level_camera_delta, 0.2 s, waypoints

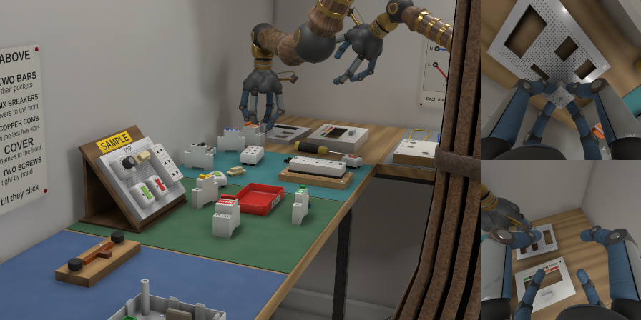R 326 295 2127, -53 69 48, 84 51 19, 109, tips 0 -64 179, 64 0 179, 0 65 179, -64 0 179. L 80 478 2078, 0 100 0, 89 0 -45, 37, tips 0 28 178, 28 0 178, 0 -28 178, -29 0 178. Camera 526, 1 28 96, 100 -3 0

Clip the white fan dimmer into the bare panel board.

R500500500500500500501t500499500i501500501m500500501r499500501 L500505501500500500485t500488494i481500490m500519490r519500491
